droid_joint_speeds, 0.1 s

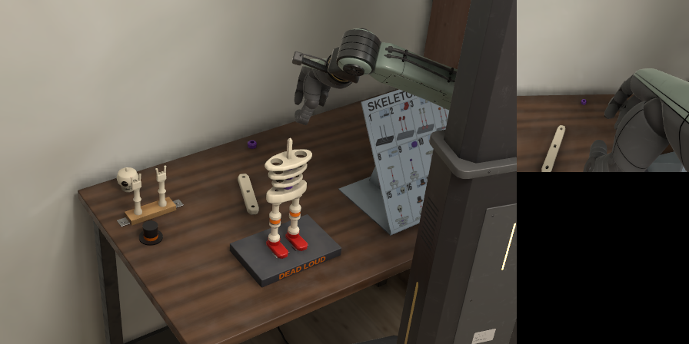R joints -71 -25 136 -36 -89 87, 288 237 257, 9 31 -94, 96 -28 0, 23, tips 22 26 129, 22 85 130, 8 52 90, -13 49 80. Torso joints 775. Base. Camera -1129 777 1216, 76 -25 -60, -28 -96 3

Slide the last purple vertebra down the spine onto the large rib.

[0.58, 0.36, -0.55, 0.02, 0.17, 0.11, 0.82, 0.000, 0.000, 0.000, 0.001, -0.017, -0.004, 0.000, 0.000, 0.000, 0.000, 0.000, 0.000, 0.000, 0.000, 0.000, 0.00]
